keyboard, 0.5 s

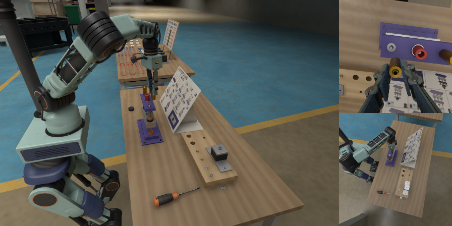R -81 412 874, 1 100 0, -60 0 80, 22. Base. Camera 699, 0 53 85, 100 0 0

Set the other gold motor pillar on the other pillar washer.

> a16 f9 s15 q5 x11
